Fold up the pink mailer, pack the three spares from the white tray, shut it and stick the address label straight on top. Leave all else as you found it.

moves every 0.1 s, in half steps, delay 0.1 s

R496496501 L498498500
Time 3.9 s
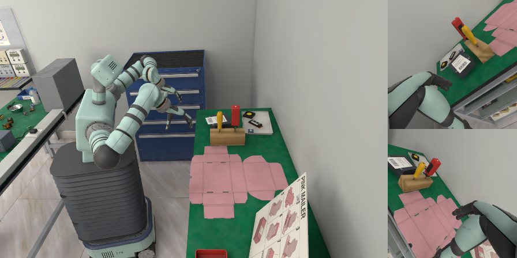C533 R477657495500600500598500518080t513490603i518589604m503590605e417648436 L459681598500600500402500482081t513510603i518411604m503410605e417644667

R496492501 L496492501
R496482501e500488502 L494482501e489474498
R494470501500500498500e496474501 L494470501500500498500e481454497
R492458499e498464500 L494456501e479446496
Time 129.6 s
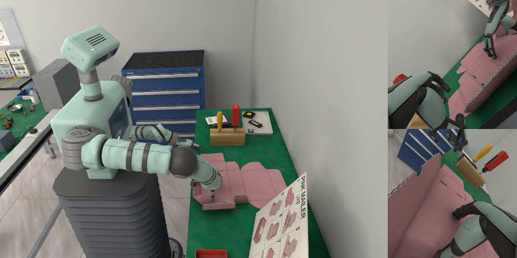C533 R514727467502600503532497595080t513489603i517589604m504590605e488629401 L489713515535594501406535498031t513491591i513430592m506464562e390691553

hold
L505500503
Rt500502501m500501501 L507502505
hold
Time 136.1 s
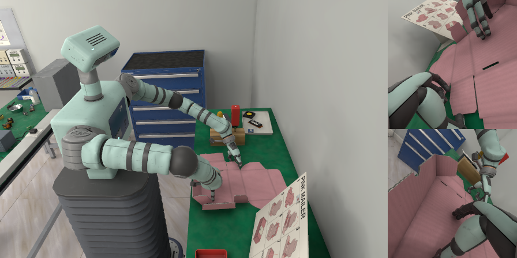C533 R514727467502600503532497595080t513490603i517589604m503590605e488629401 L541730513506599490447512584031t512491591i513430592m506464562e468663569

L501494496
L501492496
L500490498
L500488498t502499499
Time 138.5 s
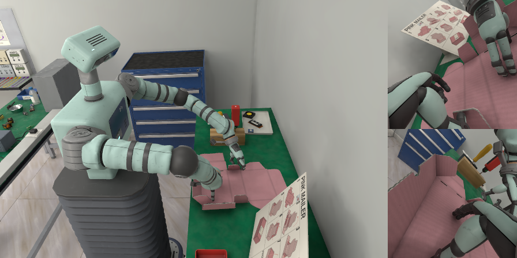C533 R514727467502600502531497595080t513491604i517589604m504590605e488628402 L542718491506599490447512584031t515491591i513430592m506464562e476658562

L500528478t499501500
L501532480t499501500
Rt500503500 L501524484t499501500
Rt500502500 L501472492t499500500
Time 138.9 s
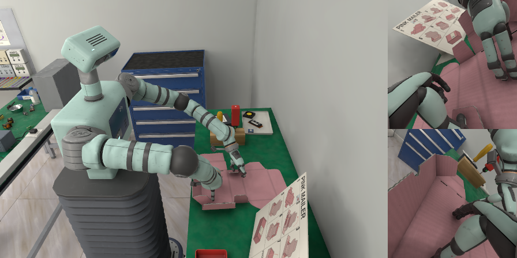C533 R514727467502600502532497595080t513491604i517589604m504590605e488628402 L541724486506599490447512584032t514492591i513430592m506464562e477661557

L500424502500502498500
L499424520502514502500
L498448535505526503500t500499500
L495470541507534503500
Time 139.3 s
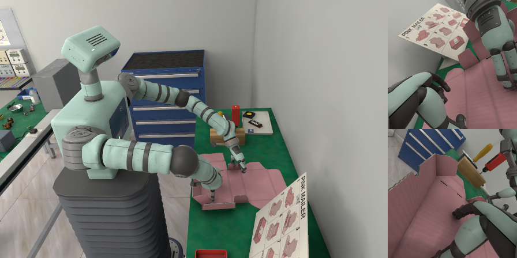C533 R514727467502600502532497595080t513491603i517589604m503590605e488628402 L541712488506599491453510588032t513492591i513430592m506464562e478654562

Rt500503501 L495484543507536503500
L496490545507536505500
Rt500504501 L496494545509536505500
L496494545509536503500
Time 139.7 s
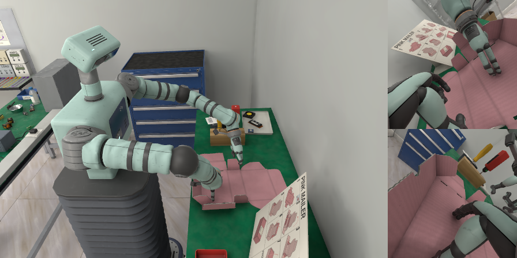C533 R514727467502600502532497595080t513491603i517589604m503590605e488628402 L540709497502600496478505597032t513491591i513430592m506464562e479652563

L497494541507534503500
Rt500504500m499503501 L499494527505522503500
hold
hold
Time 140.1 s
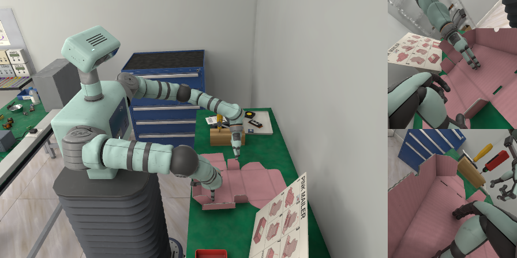C533 R514727467502600502532497595080t513491603i517589604m503590605e488628402 L539708504500600499497501600031t513491591i513430592m506464562e480651563

Rt500503500
hold
Rt500504501m499502501
L500500502
hold
Rm499502501
L500500502
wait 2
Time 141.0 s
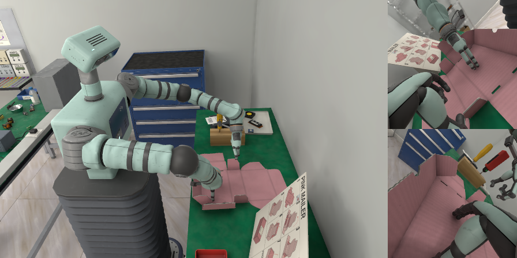C533 R514727467502600502531497595080t513491603i517589604m503590605e488628402 L539708504500600500497500600031t513491591i513430592m506464562e480651563

hold
hold
hold
hold
hold
Rm499501501
hold
Rt500504500
Rm499501502
Rt500504501
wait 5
Rm499502501
hold
Rt500503500
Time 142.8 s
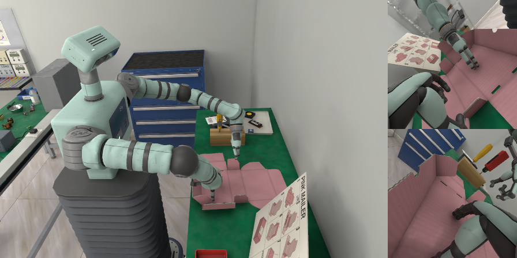C533 R514727467502600502531497595080t513491603i517589604m503590605e488628402 L539708504500600500497500600031t513491591i513430592m506464562e480650563

hold
hold
hold
hold
hold
Rm499501501
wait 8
Lt500500501i500498502m500500501
Lt501504507i500493508m499498513
Lt501511511i502486512m498486531
Lt500516510i503487510m498459539
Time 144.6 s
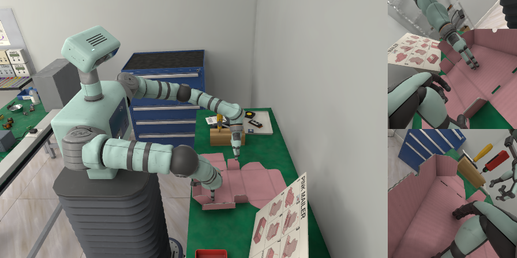C533 R514727467502600502531497595080t513492602i517589604m503590605e488628402 L539708504500600500497500600037t513494596i513425598m505464570e480650563

Lt500515505i505491504m499451528
Lt501508502m500464512
Lt499503500i502497500m500481501
Lt499501500m500492500
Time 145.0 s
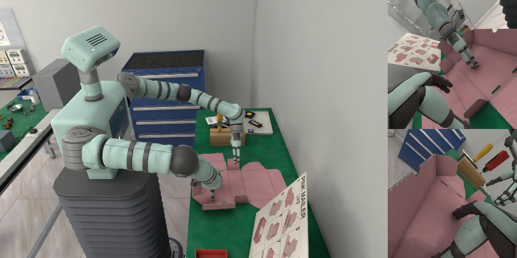C533 R514727467502600502531497595080t513492602i517589604m503590605e488628402 L539708504500600500497500600081t514510603i518413604m503416605e480651563

hold
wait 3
Rm499500500
hold
Rm499500501
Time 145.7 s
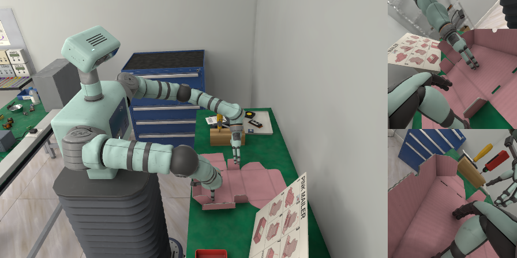C533 R514727467502600502531497595080t513491602i517589604m503590605e488628402 L539708504500600500497500600081t513511603i518411604m503411605e480651563

hold
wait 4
Rm499500502
hold
Rm500500503
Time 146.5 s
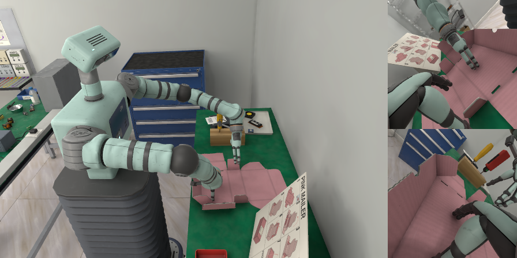C533 R514727467502600502531498595080t513491602i517589604m503590605e488628402 L539708504500600500497500600081t513511603i518411604m503411605e480650563

hold
hold
hold
hold
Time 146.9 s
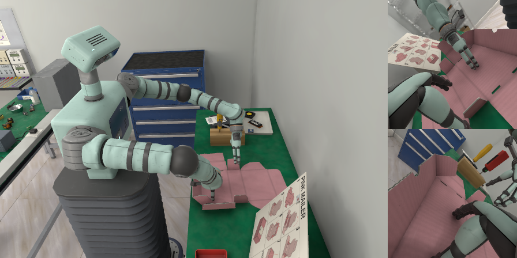C533 R514727467502600502532497595080t513492603i517589604m504590606e488628402 L539708504500600500497500600081t513511603i518411604m503411605e480650563

hold
Rm499500501
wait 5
L500508500t500497501i500506501m500503500
Rm499500501 L500516500t500495501i500508501m500505500
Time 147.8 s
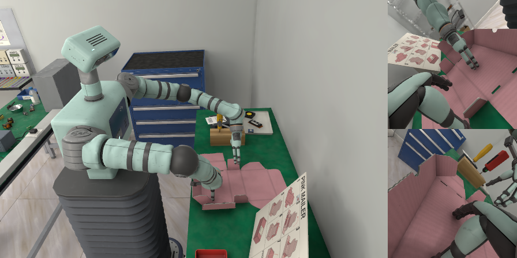C533 R514727467502600502531497595080t513492603i517589604m504590605e488628402 L539708504500600500497500600081t513511603i518411604m503411605e480651563

L502518500i500507501
L502516500t500495500i500506500m500505500
L500518500t500494500i500505500m500505500
L500518500t500494500i500505500m500505500
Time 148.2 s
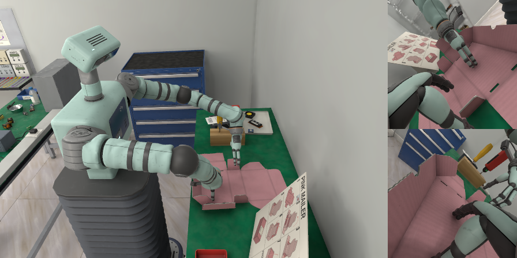C533 R514727467502600502531497595080t513492603i517589604m503590605e488628402 L539712504500600500497500600073t513504604i518421605m503417605e480653561

L500518500t500494500i500505500m500505500
L502518500t500494500i500505500m500505500
L502518500t500494500i500505500m500505500
L500516500t500494500i500505500m500505500
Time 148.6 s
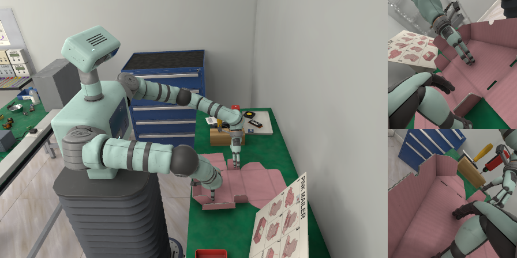C533 R514727467502600502531497595080t513492603i517589604m503590605e488628402 L539716504500600500497500600061t513498604i518426605m503422605e479655559

L500508500t500495500i500505500m500505500
Lt500495500i500505500m500505500
Lt500495500i500505500m500505500
Rt501502500 Lt500495500i500505500m500505500
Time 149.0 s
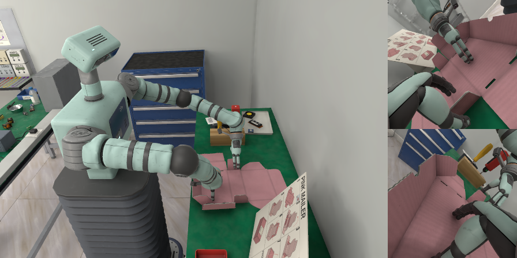C533 R514727467502600502531498595080t513492603i517589604m503590605e488628402 L539718503500600500497500600047t513491604i518433605m504429605e479656558

Lt500496500i500505500m500505500
Lt500496500i500505500m500505500
Lt500496500i500505500m500505500
Lt500496500i500505500m500505500
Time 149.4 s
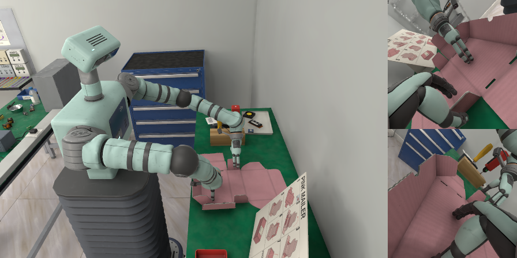C533 R514727467502600502531497595080t513492602i517589604m503590605e488628402 L539718503500600500497500600037t513486604i517438605m504434605e479656558

Lt500496500i500505500m500505500
Lt500496500i500505500m500505500
Lt500496500i500505500m500505500
Lt500496500i500505500m500505500
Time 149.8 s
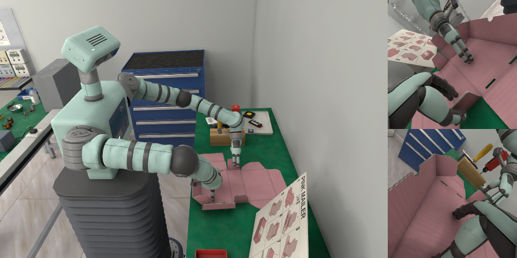C533 R514727467502600502531497595080t513492602i517589604m503590605e488628402 L539718503500600500497500600026t513482604i517445605m504441605e479656558

Lt500496500i500505500m500505500
Lt500496500i500505500m500505500
Lt500496500i500506500m500505500
Lt500496500i500506500m500506500
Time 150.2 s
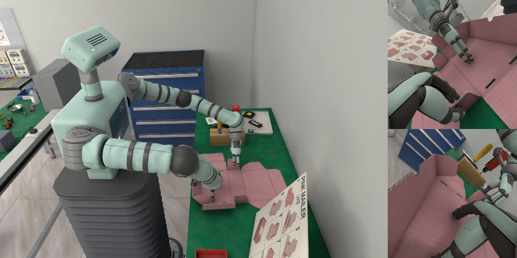C533 R514727467502600502531497595080t513492602i517589604m503590605e488628402 L539718503500600500497500600015t513477604i517451606m504447606e479656558

Lt500495500i500506500m500506500
Lt500495500m500506500
Lt500495500m500506500
Lt499495500
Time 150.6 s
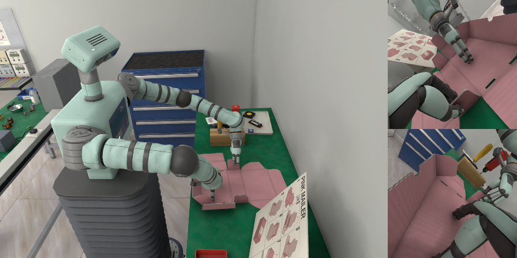C533 R514727467502600502531497595080t513492602i517589604m503590605e488628402 L539718503500600500497500600005t513472605i518457606m504454606e479656558

Lt500498499i500503499m500501499
Lt501491497i499509497m500502498
Lt502485494i499513495m500504497
Lt502482493i499514494m500505497
Lt502481493m500505498
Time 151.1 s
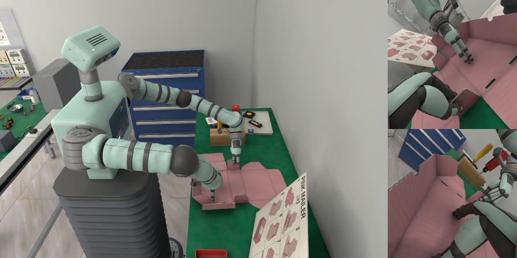C533 R514727467502600502531497595080t513492602i517589604m503590605e488628402 L539718503500600500497500600000t513470604i519459605m503458604e479656558

Li497514494m500505498
Lt502481492
hold
hold
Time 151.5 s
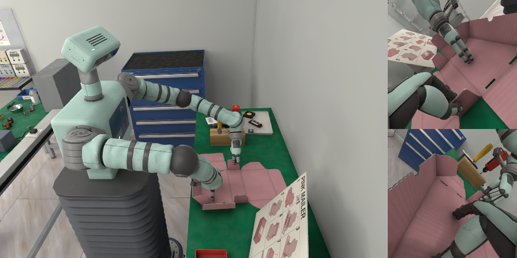C533 R514727467502600502531497595080t513492602i517589604m504590605e488628402 L539718503500600500497500600000t513470604i518460605m503459604e479656558

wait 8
Rm499501502
hold
hold
L490492500501500496500
L480484499501500492500
